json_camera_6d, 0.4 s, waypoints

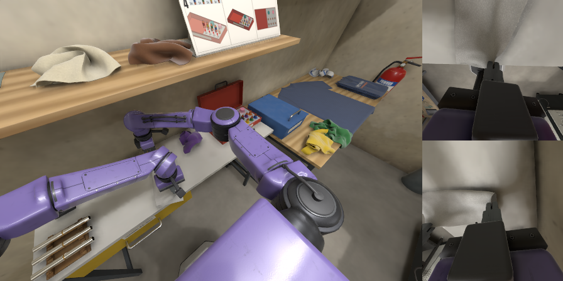R -280 65 685, 0 67 74, -44 -67 60, 2. L -151 203 587, 0 67 74, 88 -35 32, 2. Base. Head -38 48. Camera 617, 0 -67 -74
{"right": {"position": [-0.280, 0.065, 0.685], "rotation": [-0.897, 0.326, -0.297, -0.441, -0.666, 0.602], "gripper": 0.002}, "left": {"position": [-0.151, 0.203, 0.587], "rotation": [-0.474, -0.656, 0.588, 0.881, -0.351, 0.318], "gripper": 0.002}, "base": [0.000, 0.000, 0.000], "head": [-0.665, 0.838]}

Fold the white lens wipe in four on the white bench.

{"right": {"position": [-0.285, 0.063, 0.670], "rotation": [-0.990, 0.104, -0.096, -0.142, -0.735, 0.663], "gripper": 0.000}, "left": {"position": [-0.169, 0.201, 0.565], "rotation": [-0.468, -0.655, 0.594, 0.884, -0.340, 0.321], "gripper": 0.000}, "base": [0.000, 0.000, 0.001], "head": [-0.665, 0.838]}
